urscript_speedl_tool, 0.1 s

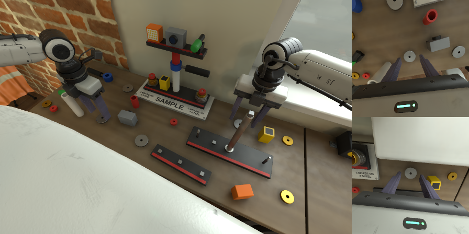R 241 471 331, -1 100 -1, 88 0 -47, 65. L -283 468 361, 0 100 0, 88 0 -47, 65. Base. Head 28 54. Camera 513, 0 81 59, 100 0 0

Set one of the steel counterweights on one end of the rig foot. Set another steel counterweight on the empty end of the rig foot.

speedl(in_tool([0.000, -0.007, 0.004, 0.02, 0.03, -0.01]), a=5) # right
rq_move(125) # right
speedl(in_tool([0.000, 0.000, 0.000, 0.00, 0.00, 0.00]), a=5) # left
rq_move(126) # left
set_base([0.000, 0.000, 0.00])
set_head([0.00, 0.00])
